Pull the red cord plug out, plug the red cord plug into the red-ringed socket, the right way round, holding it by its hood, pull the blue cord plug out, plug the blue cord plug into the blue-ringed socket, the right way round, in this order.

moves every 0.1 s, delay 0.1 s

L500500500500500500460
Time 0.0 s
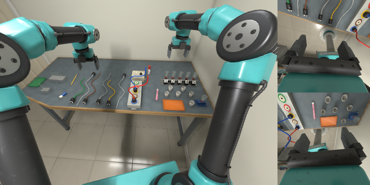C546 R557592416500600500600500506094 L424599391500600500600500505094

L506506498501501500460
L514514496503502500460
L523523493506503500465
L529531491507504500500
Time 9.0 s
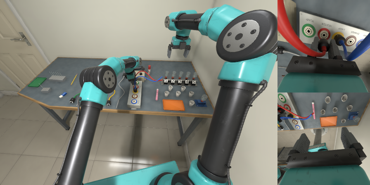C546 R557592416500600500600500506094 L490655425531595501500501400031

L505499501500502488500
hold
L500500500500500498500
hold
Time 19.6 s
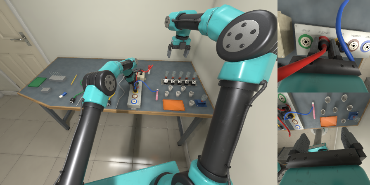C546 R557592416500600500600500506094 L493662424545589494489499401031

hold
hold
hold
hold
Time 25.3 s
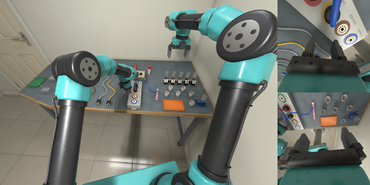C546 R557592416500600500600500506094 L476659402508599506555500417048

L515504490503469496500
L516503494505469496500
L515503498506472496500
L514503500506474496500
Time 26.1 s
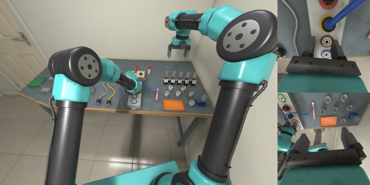C546 R557592416500600500600500506094 L488662399504596529598502481048

L505501502509489498500
L503500502510493499500
L502500502508496499500
hold
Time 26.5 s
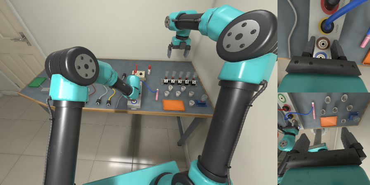C546 R557592416500600500600500506094 L490662400501591542600501496048

L499500501502500499500
L500500500501500499500
hold
hold
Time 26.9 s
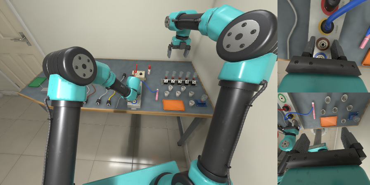C546 R557592416500600500600500506094 L490662400501590544600500497048

L500501511
L501502522499500500500
L502504526
L502503522
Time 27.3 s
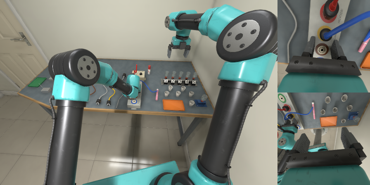C546 R557592416500600500600500506094 L490663406502590544600500497048

L501502517
L501501511
L500501506
hold
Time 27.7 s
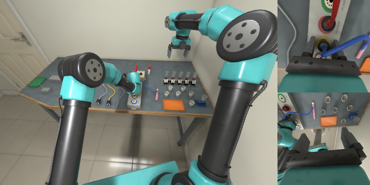C546 R557592416500600500600500506094 L491664412501590543600500496048

L500500500
L500500500500500500460
L500500500500500500460
L500500500500500500460
L500500500500500500461
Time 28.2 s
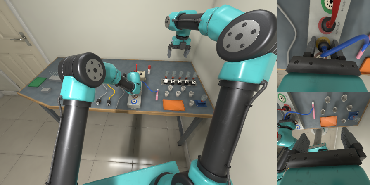C546 R557592416500600500600500506094 L490664413501590544600500497039

hold
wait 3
L500498499
L500495499501500500500
L500493498
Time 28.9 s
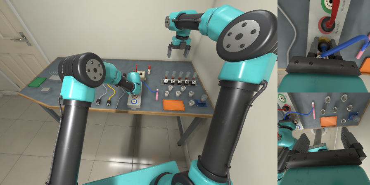C546 R557592416500600500600500506094 L491663413501590544600500497031

L500491498
L500489498
L500486498
L500484498
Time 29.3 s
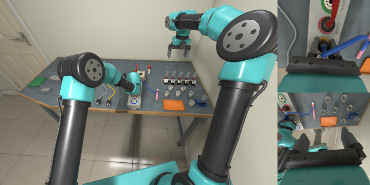C546 R557592416500600500600500506094 L491663412501590544600500497031

L500482499
L500483500
L500488501
hold
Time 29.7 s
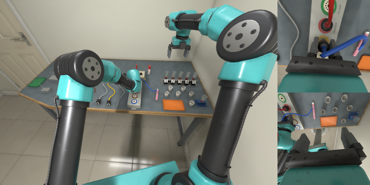C546 R557592416500600500600500506094 L491657412502590545600500497031

L501498500
hold
hold
hold
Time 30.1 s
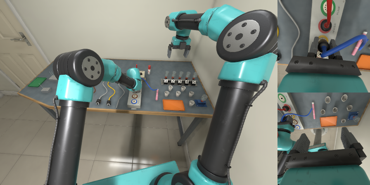C546 R557592416500600500600500506094 L491656413501590544600500496031

hold
hold
L499499490497506500500
L498499479494514500500
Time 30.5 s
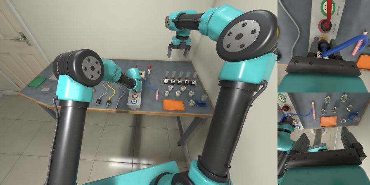C546 R557592416500600500600500506094 L491656413501590544600500497031

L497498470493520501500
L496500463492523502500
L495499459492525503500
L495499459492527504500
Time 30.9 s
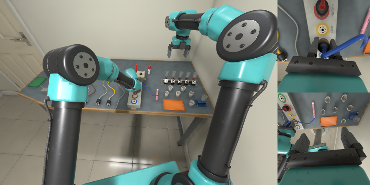C546 R557592416500600500600500506094 L490655401511593534595500470031

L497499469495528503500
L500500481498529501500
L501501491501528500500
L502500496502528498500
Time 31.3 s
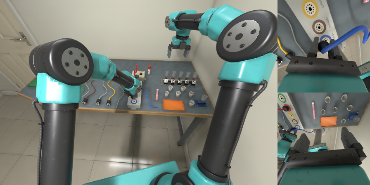C546 R557592416500600500600500506094 L489655387519596521575500434031

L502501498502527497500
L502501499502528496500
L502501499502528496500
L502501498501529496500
